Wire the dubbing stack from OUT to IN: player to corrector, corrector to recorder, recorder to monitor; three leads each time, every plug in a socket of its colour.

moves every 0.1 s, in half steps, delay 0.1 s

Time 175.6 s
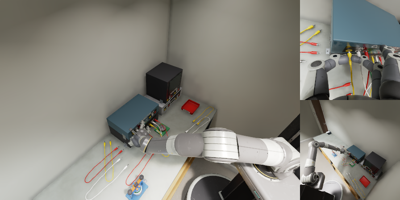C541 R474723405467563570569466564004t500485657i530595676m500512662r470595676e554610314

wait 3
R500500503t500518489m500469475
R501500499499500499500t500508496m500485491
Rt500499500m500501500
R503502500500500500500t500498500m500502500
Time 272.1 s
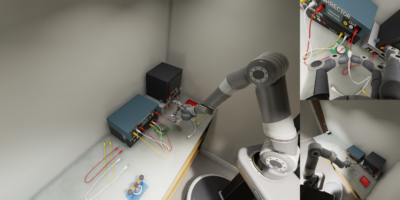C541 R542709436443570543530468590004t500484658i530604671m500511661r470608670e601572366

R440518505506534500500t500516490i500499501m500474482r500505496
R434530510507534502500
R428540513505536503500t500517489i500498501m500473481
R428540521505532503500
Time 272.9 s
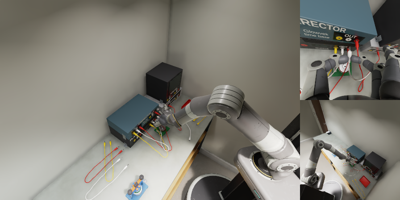C541 R516721442466567566566467567004t500484659i530602673m500511661r470609670e564593345

R491504508i500497502r500501499
Rt500516490i500494503m500475482r500501500
Rt500512492i500492504m500479486r500499500
Rt500511493i500495502m500481488r500500499
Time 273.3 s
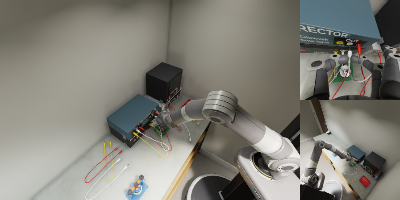C541 R513722444467566567567466566004t500484659i530599675m500511661r470607671e561597344

Rr500498501
Rr500494503
hold
hold
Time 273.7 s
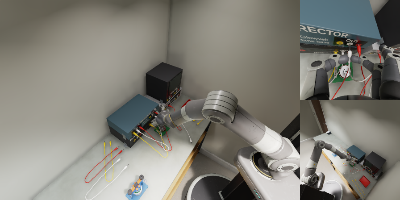C541 R512722444467566567567466566004t500484659i530594677m500511661r470602673e561597344

Rr500496502
hold
Ri500501500r500496502
R501502501505498503500
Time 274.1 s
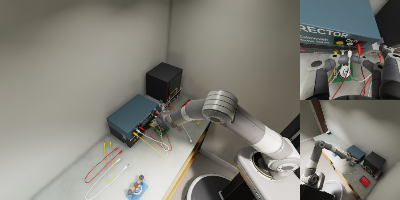C541 R512722444467566567567466566004t500484659i530594677m500511661r470598675e561597345

R500506503508498506500
R497506505505498506500t500512492m500480486
R494502505t500511493m500481488r500499500
R494500505
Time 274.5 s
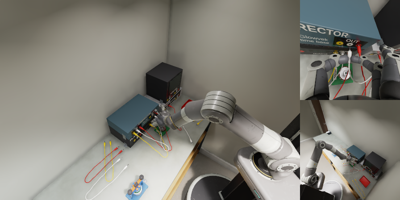C541 R512723445464562569567465566004t500484659i530595677m500511661r470596676e561598346

R494500505r500499500
R494500505
R496500504
R497500503
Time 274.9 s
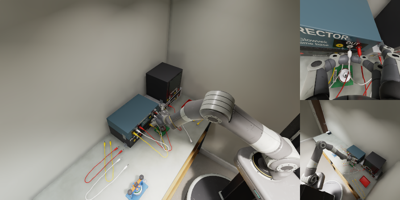C541 R511723446464562569567466566004t500484659i530595677m500511661r470594676e560599347

hold
Rt500512492m500480486
Rt500514490m500476483
Rt500518488m500472479
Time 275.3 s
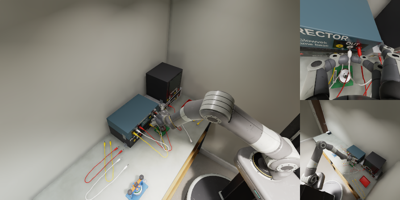C541 R511723446464562569567466566004t500484659i530595677m500511661r470594676e560599347

R500498503503500503500t500520487m500469476
R501496504504500504500t500521484m500466472
R502496506504502504500t500522484m500465471
R502496506504502504500m500465470
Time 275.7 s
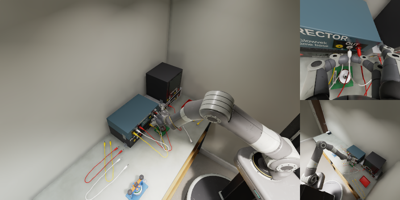C541 R511723447463560570568466565004t500484658i530595677m500511662r470594676e560599347

R498498507
R497498508
R492496509
R489496512
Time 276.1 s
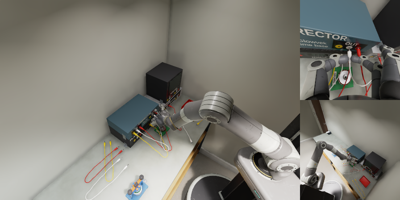C541 R511723447462559571568466565004t500484658i530595677m500512662r470594676e560600347

R488496513
R491500511
R488498511
R487498512
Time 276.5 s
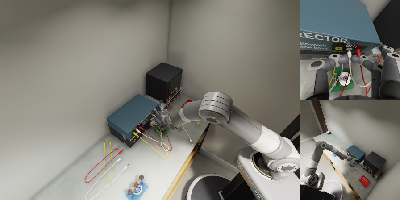C541 R509723448462559571568466565004t500485658i530595677m500512662r470594676e559601347

R487498512
hold
hold
R494498505t500512493m500480487
R501500501500500500500t500500501m500499500
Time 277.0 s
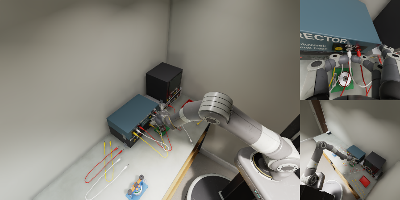C541 R509723448462559571568466564004t500484658i530595677m500512662r470594676e559601347

R503500500t500498500m500501500
R503500500500500500500t500497500m500503500
R507502496505496503500t500496499m500505500
R512504492511490509500t500494499i500509496m500509499r500509496
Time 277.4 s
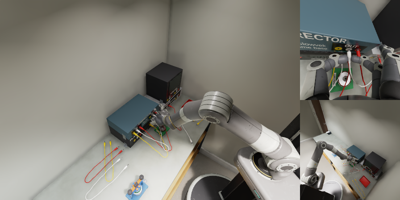C541 R510723448462559571568466565007t500482658i530595677m500513662r470594676e559600347

R513506494517484517500t500497500i500517491m500506499r500519490
R512508495517482519500t500498500i500517490m500503499r500522486
R507508496512488513500i500513491r500518487
R501502499505494506500i500511492r500512491
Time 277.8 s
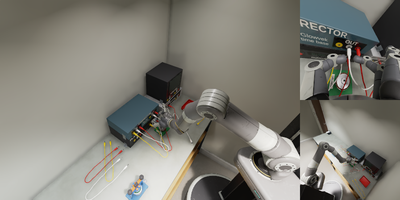C541 R512724447448545573565466568018t500479658i530613667m500519661r470616664e559604355

Ri500511491r500508494
R500500500i500508493
R500500500t500505500i500504496m500495499r500502498
R500498497m500494499
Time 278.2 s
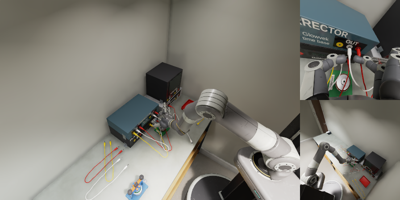C541 R512724446447544572564466568018t500478658i530620661m500519661r470624658e559604355

R500494497t500505500
Rt500504500m500495500
Rt500503500m500495500r500502498
Rt500504500m500495500
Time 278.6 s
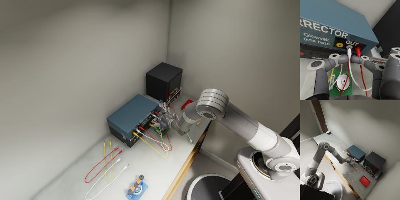C541 R512723446447544572564466568005t500484658i530620661m500512660r470622659e559603355

Rt500504500m500495500
Rt500504500
Rt500500499m500499500
Rt500509494i500503498m500486491r500501499
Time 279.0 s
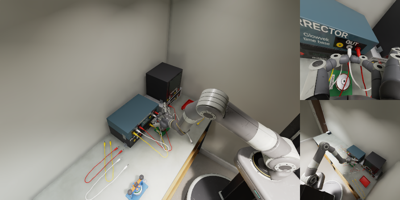C541 R512723446447544572564466568000t500487659i530620661m500509661r470622660e559603355

Rt500517488i500499501m500474481r500497502
Rt500522484i500495504m500466472r500494505
R501500501i500492507r500493506
Rt500523483i500492506r500495504
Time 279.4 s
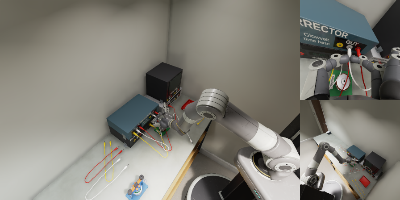C541 R512723446447544572564466568000t500487659i530618663m500509661r470615665e559603355

R496500504i500493505m500465471r500495503
R490500506i500495503r500496503
R485498508
R482498510
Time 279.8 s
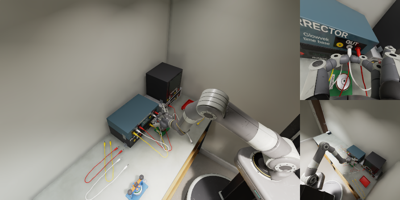C541 R512723446447545572564466568000t500487659i530604673m500509661r470607671e559603355

R478498511
R475498514
R472498517
R468498521
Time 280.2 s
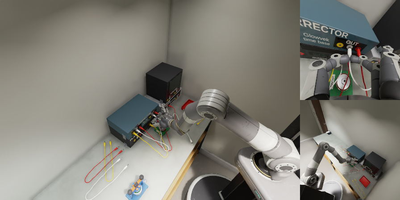C541 R512723446447545572565466568000t500487658i530603674m500509661r470609670e559603355

R465498523
R463498525i500505497r500499500
R469504522
hold
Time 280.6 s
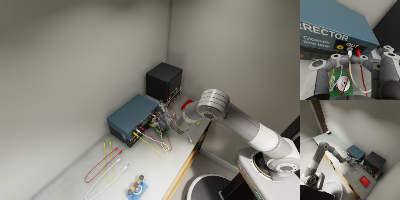C541 R510722447447545572565466568000t500487657i530605672m500511660r470604672e559603355

hold
R481504514
R487504509
R493504507
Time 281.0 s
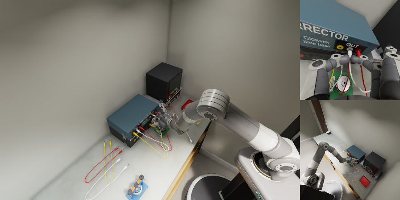C541 R510722447447545572564466568000t500487658i530607671m500511661r470602674e559603354

R495504507
R497502508
R495502510
R489502512
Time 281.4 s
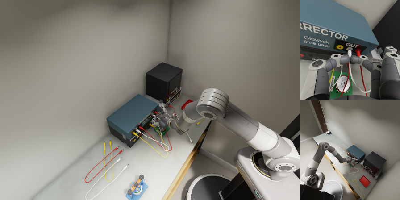C541 R511722447447544572564466568000t500487658i530607671m500510661r470602674e560603355

R484502515
R479502519
R475502523
R470502527
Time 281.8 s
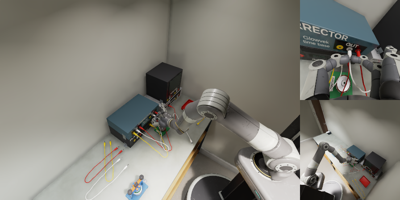C541 R510722447447545572564466568000t500487658i530607671m500511661r470602674e560603355

R467502529
hold
hold
hold
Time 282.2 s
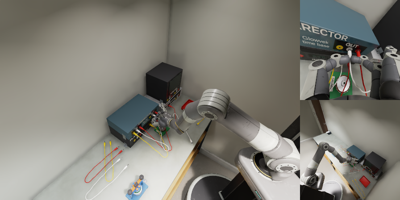C541 R510722447448545572564466568000t500487657i530607671m500511660r470602674e560603355

R464500526
R468504521
R469502522
R472502525
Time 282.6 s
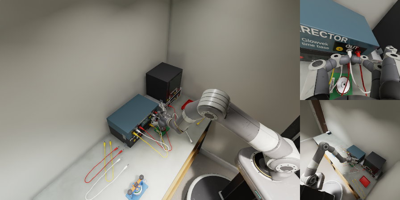C541 R509722448448545572565466568001t500488657i530607671m500511660r470602674e559603355

R473504527
R474504528
R473506527
R472506525
R470506524
R470504524
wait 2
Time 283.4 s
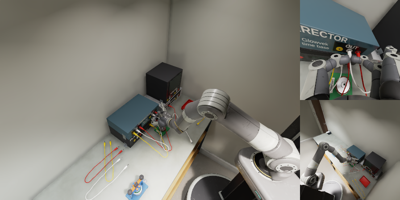C541 R509722448448545572565466568001t500487657i530607671m500511660r470602674e560603355

hold
R486506515t500512493m500479488r500503498
R500508506t500500501m500499500r500501500
R501510504t500498500m500501500
Rt500497499m500503500
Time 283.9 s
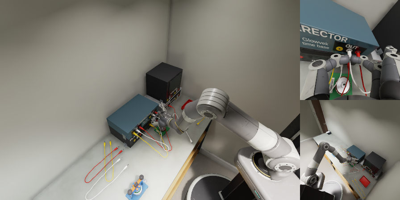C541 R510722448447544572564466568000t500487657i530607671m500511660r470601675e560603355

R498506504t500495500m500504501
R501500501t500490501i500505497m500510501r500507496
R512486489499492499500i500511492m500511501r500513491
R527472479499482499500t500495501m500507501r500511492
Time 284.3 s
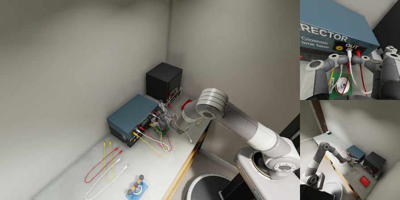C541 R511722447445545571563466570016t500479657i530611668m500519660r470608670e561602356

R540470478497468497500i500506495m500502500r500510492
R543482483495456497500i500505495r500512491
R546492488493450495500i500507494m500499500r500510492e558474574
R549498489493448495500i500508493r500507494e546490564
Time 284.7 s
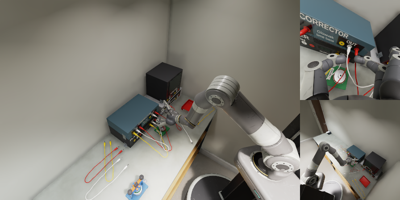C541 R518717443431547555543466583020t500477657i530618663m500521660r470620661e570594364

R556504482493444495500e540500563
R567508476495442494500e542506565
R581514468493442493500e539510565
R593522457492442491500e535518563
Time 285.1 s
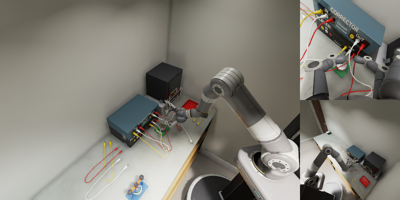C541 R533718437417553517500468595020t500477658i530624657m500520660r470624657e581594380

R601526451492444491500e528524555
R604530445494448490500
R607532440494450490500
R604532439495450488500
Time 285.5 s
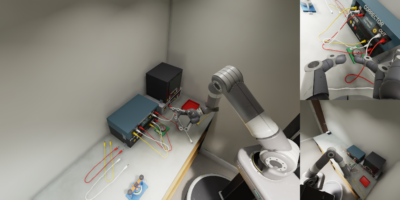C541 R552724426420558487466473590020t500477658i530625657m500520660r470624657e585598388

R601534445495448488500
R593534452496444487500e483548526
R577532463498440486500
R560532474499440487500
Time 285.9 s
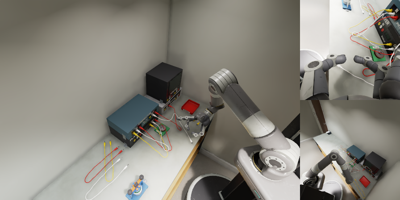C541 R574731414436564457432479570020t500477658i530625657m500520660r470624657e585606395

R543530488501440489500
R527526503501440489500
R508524515501442489500
R493524525502442490500
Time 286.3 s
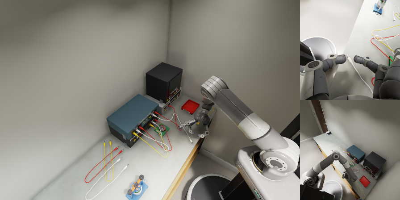C541 R582737412466568435407485534020t500477658i530625657m500520660r470624657e578616396

R483520532502446493500
R477516534503454495500
R477512531502464496500
R480508523503474497500
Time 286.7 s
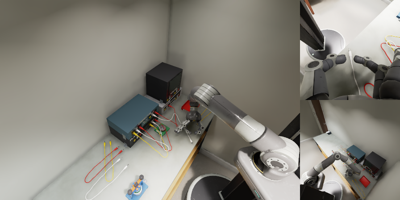C541 R579741419495570429401490496020t500477658i530625657m500520660r470624657e571626395

R488504513501484499500
hold
hold
hold
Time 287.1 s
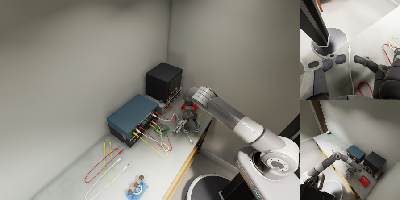C541 R577742422503570429401491486020t500477658i530625657m500520660r470624657e569630395

hold
R501516486500498500500
R500534473500494500500
R499544466500492500500e473528479
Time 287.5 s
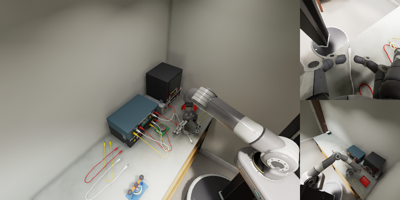C541 R577745419505570429402490484020t500477658i530625657m500520660r470624657e568632393

R499546469503494500500
R500542476
R499530484500498500500
R500516492
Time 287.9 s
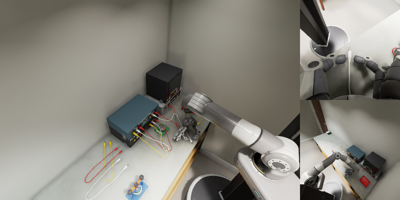C541 R577754413507570429402491481020t500477658i530625657m500520660r470625656e564638390

hold
hold
Rt500504500m500495500
hold
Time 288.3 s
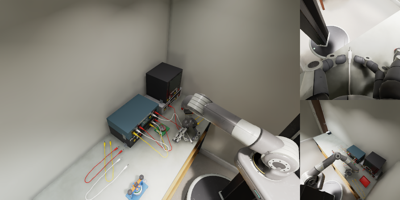C541 R577754413507571429402490481019t500478657i530625657m500520660r470626655e564638390

Rm500495500
Rt500503501m500495500
R499502499t500503501m500495500
Rt500503501m500495500
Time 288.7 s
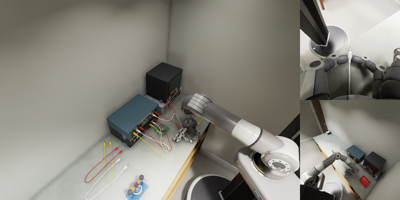C541 R577754413506571429402490481007t500482658i530625657m500513660r470626655e564638390

Rt500504500m500495500
Rt500503498i500499501m500494496r500498502
Rt500511493i500495504m500481487r500494505
Rt500518487i500493506m500470476r500493506
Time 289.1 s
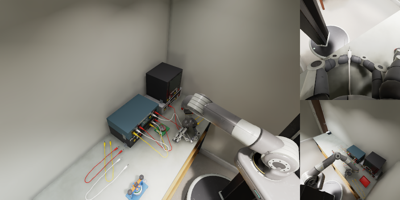C541 R577754413507571429402490481005t500484658i530624657m500511661r470626656e564638390

Rt500521485i500492506m500467473r500493506
Rt500522485i500492506m500466473r500493506
R499502499500500497500t500523484i500492506r500493506
Ri500492505r500493506
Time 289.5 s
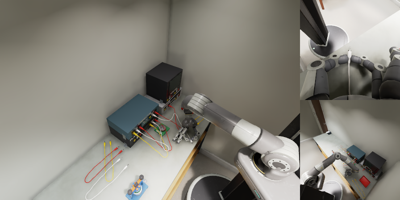C541 R577754413506571430402489481004t500484658i530613665m500511661r470624657e564637390

R501504499i500492505m500466472r500493506
Ri500492505r500492506
R501502499i500492505
Ri500492504
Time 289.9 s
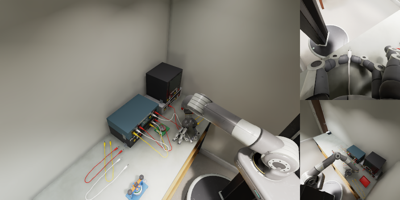C541 R577754413506571430402489481004t500484658i530605671m500511661r470623658e564637390

R501486499499502496500i500491504
R506460500500506497500
R512434505503520497500i500496502r500492506
R521414508506538500500t500520486i500496502m500469476r500492505
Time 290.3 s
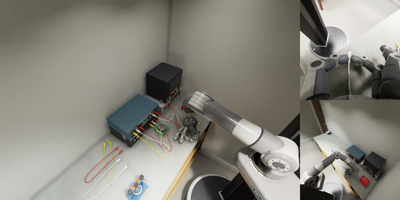C541 R578747413501572430401490488004t500484659i530595675m500511661r470616664e565630390

R529410512507550502500t500518487m500471478r500492505
R529420512508556503500t500521485i500499501m500468475r500492505
R526434511507556502500r500493504
R525444513507556502500t500517488i500497501m500472480r500492505
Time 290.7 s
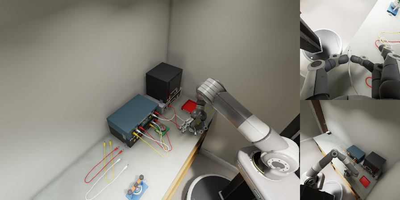C541 R583729416473576441405488528004t500484659i530593677m500511661r470606670e575610389

R523450514507556502500t500514491i500494502m500477485r500492504
R522456515506556500500t500511493i500496502m500482489r500493504e532446485
R518464514504556499500t500512492i500501500m500480487r500494503
R512468513504556499500t500514490i500504499m500477484r500495503
